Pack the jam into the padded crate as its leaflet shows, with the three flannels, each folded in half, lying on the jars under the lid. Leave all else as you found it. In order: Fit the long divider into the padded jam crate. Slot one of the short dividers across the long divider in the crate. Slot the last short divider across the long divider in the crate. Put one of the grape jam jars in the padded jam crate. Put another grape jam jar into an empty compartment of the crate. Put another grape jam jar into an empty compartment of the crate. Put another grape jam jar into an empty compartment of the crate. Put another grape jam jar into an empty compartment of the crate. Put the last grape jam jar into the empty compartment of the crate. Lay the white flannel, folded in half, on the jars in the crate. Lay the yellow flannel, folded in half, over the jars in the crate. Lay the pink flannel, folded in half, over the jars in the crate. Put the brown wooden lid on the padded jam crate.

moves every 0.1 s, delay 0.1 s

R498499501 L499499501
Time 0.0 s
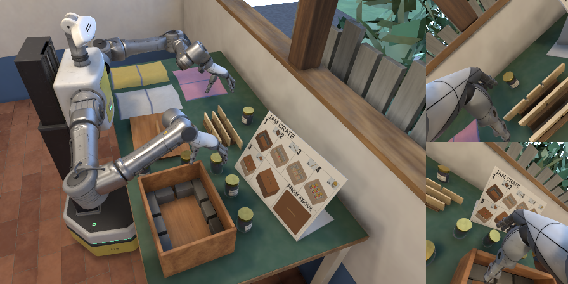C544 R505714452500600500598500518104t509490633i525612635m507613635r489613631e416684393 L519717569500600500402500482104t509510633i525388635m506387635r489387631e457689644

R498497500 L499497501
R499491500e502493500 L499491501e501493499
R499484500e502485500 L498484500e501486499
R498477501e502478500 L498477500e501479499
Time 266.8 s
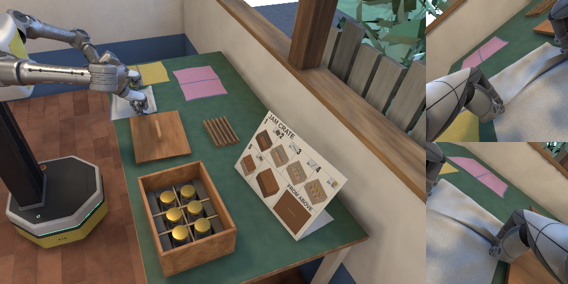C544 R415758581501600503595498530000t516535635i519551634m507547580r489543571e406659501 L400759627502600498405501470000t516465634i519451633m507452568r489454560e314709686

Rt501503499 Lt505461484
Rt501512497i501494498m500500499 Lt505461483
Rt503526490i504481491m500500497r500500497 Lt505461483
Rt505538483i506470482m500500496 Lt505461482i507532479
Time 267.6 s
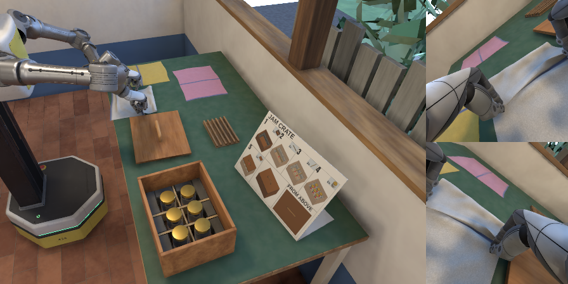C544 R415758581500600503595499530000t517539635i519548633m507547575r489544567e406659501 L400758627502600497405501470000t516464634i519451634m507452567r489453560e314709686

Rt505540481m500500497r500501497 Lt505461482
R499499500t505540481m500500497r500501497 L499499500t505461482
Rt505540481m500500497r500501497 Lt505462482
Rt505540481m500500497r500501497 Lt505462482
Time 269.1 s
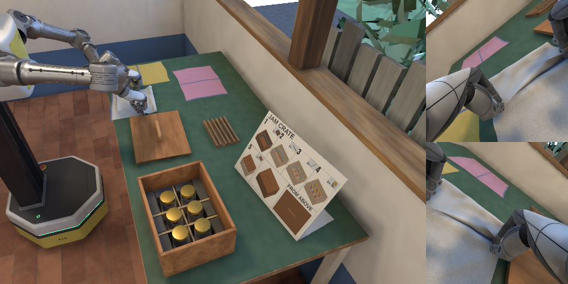C544 R415758581500600503595499530000t517539633i518559635m507547575r489544567e406659501 L400758627502600498405501470000t516462633i518439635m507453575r489456567e314709686

Rm500500502 Lt500504501i499492500m500501504r500501503
Ri500501500m500500502 Lt500501500i500498500m500500502
Rm500500502 Li500502500
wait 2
R500496500t500498500i500502500 L500494500t499503500i499497500
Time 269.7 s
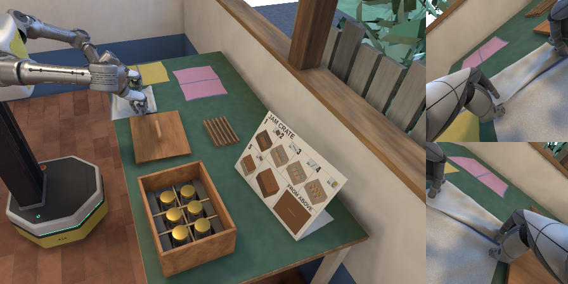C544 R415758581500600503595499530009t516533634i517568636m507547580r489543571e406659501 L400758627502600498405501470010t516468634i517430635m507453580r489457571e314709686

R500493500501500499500t499494500i500505500 L500488501t499507500i500494500
R500486499t499491500i500508500 L500478501t499510500i500490500
R500480498t498490500i499510500 L499472501501500499500t498511500i500489500
R501476496t498490500i499511500 L499474500502500496500t498511500i499489500
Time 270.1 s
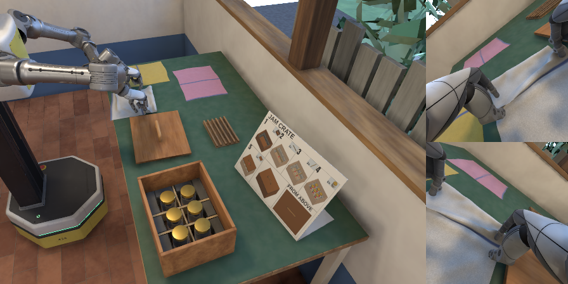C544 R415755581501600504595498530016t515528634i517573636m507547580r489543571e406657500 L400754628502600498405502470019t515474634i517425635m507453580r489457571e314707687

R503476494501499500500t498490500i499511500 L500480501503500492500t498511500i499489500
R505480490503497500500t498489500i500511500 L501486502504500490500t498511500i500489500
R508483487505495499500t498490500i500510500 L501490502505499489500e496502501
R509485484506494499500 L501493502505499489500
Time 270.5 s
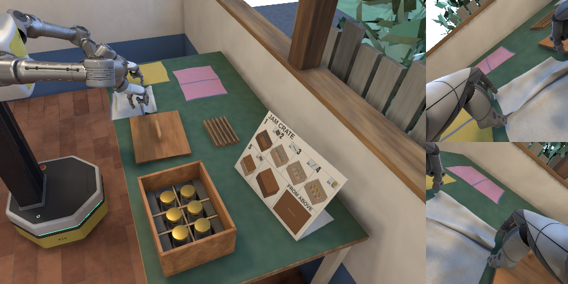C544 R416746579501600506595497532035t513515635i516587636m507547580r489543571e405650495 L401745628512599501405512470039t512487634i516411635m507453580r489457571e314706688

R510487482506493499500 L501494502504500489500
R511488481506493500500 L501494502504500488500
R511488481506494500500 L501493503504500488500
R511487481506494499500 L501493503504499489500
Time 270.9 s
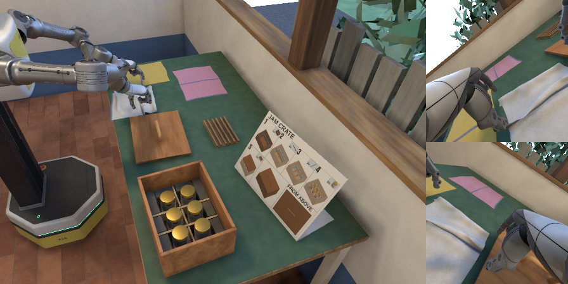C544 R421741572502599514591493541045t512508634i516593636m507547580r489543571e403646481 L403742630528596508409529471046t512492634i516407635m507453580r489457571e311708689

R511488482506494499500 L501494503505499489500
R511488482506494500500 L501494502505500488500
R511488482506494500500 L501494502504500488500e494505500
R511487483506494499500 L501494503504499489500e496503500
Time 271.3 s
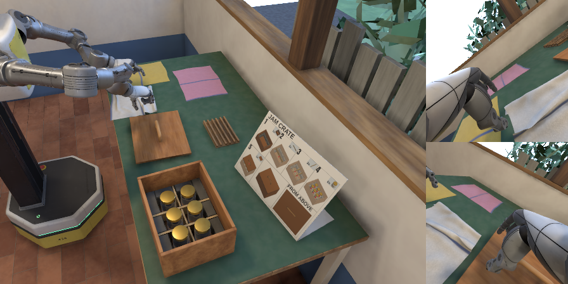C544 R426736565501597522587488548046t512508634i516593636m507547580r489543571e398643468 L404739631544589514415546473046t512492634i516407635m507453580r489457571e307711688

R510488483506495499500 L501494503504499489500
R509490485505495500500 L501495503504500490500
R507492487505495500500 L501496502503500492500
R507492490504496500500 L501496503502500493500
